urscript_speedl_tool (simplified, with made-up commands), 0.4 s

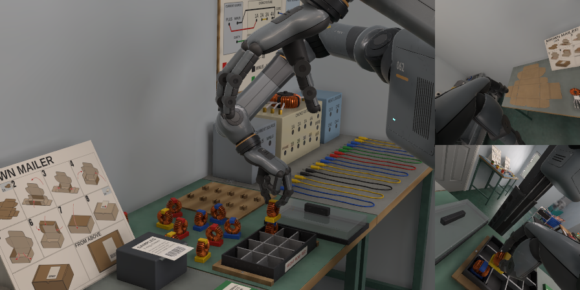R 148 564 1549, 4 100 -2, 88 -4 -47, 15, tips 17 31 123, 25 62 124, 6 62 124, -14 42 56. L 72 184 871, 0 100 0, 99 0 14, 96, tips 17 13 122, 29 -106 123, 6 -107 125, -18 -107 121. Base. Camera 687, 0 27 96, 100 -1 0

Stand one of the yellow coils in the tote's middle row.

right: speedl(in_tool([-0.204, 0.052, 0.044, -0.01, 0.01, 0.05]), a=5)
right: rq_move(254)
right: set_thumb([0.000, 0.000, 0.000])
right: set_index([0.000, 0.000, 0.000])
right: set_middle([0.000, 0.000, 0.000])
right: set_ring([0.000, 0.000, 0.000])
left: speedl(in_tool([0.000, 0.000, 0.000, 0.00, 0.00, 0.00]), a=5)
left: rq_move(0)
left: set_thumb([0.000, 0.000, 0.000])
left: set_index([0.000, 0.000, 0.000])
left: set_middle([0.000, 0.000, 0.000])
left: set_ring([0.000, 0.000, 0.000])
set_base([0.000, 0.000, 0.000])
